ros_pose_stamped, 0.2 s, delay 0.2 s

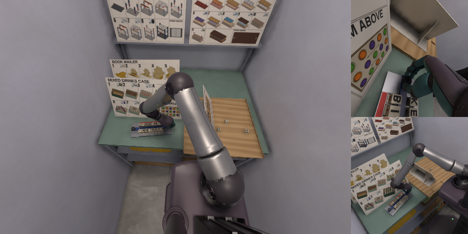R 450 230 45, 0 -4 -100, -10 -99 3, 19, tips 16 30 124, 24 63 125, 6 64 125, -10 43 56, -22 42 51. Base. Head 3 57. Camera 13 160 841, 54 2 -84, 5 -100 0
pose: {position: {x: 0.4501, y: 0.2303, z: 0.0447}, orientation: {x: 0.999, y: -0.048, z: 0.003, w: 0.018}}
gripper: {position: 0.0187}
thumb: {thumb_x: 0.0165, thumb_y: 0.0300, thumb_z: 0.1238}
index: {index_x: 0.0236, index_y: 0.0630, index_z: 0.1251}
middle: {middle_x: 0.0062, middle_y: 0.0644, middle_z: 0.1249}
ring: {ring_x: -0.0097, ring_y: 0.0427, ring_z: 0.0560}
little: {little_x: -0.0218, little_y: 0.0419, little_z: 0.0512}
base: {forward: 0.0000, left: 0.0000, turn_left: 0.000}
head: {pan: 0.049, tilt: 1.001}

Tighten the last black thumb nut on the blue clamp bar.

pose: {position: {x: 0.4490, y: 0.2312, z: 0.0448}, orientation: {x: 0.991, y: -0.132, z: -0.003, w: 0.018}}
gripper: {position: 0.0040}
thumb: {thumb_x: 0.0167, thumb_y: 0.0423, thumb_z: 0.1207}
index: {index_x: 0.0227, index_y: 0.0573, index_z: 0.1232}
middle: {middle_x: 0.0065, middle_y: 0.0597, middle_z: 0.1233}
ring: {ring_x: -0.0102, ring_y: 0.0423, ring_z: 0.0560}
little: {little_x: -0.0214, little_y: 0.0419, little_z: 0.0512}
base: {forward: -0.0001, left: -0.0001, turn_left: 0.000}
